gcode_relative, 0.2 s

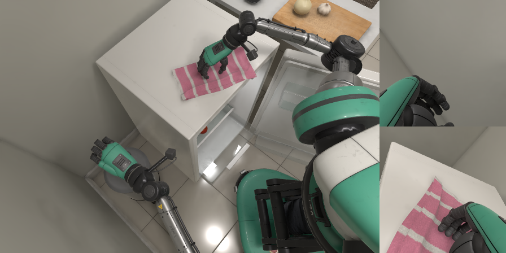R 345 -503 865, 1 0 -100, 97 24 1, 39, tips 14 20 124, 21 74 125, 4 74 125, -13 74 122, -28 77 109. L 691 -208 938, 55 -46 -70, -54 45 -71, 20, tips 15 -29 125, 21 -64 125, 4 -64 125, -12 -65 122, -28 -68 109. Camera 425 42 1637, 2 -40 -92, -100 5 -5

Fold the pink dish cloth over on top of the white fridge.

T1 G91 G1 X-2.9 Y-4.0 Z0.0 A0.0 B0.0 C-7.4 S41.4
T2 G91 G1 X0.0 Y0.0 Z0.0 A0.0 B0.0 C0.0 S20.3
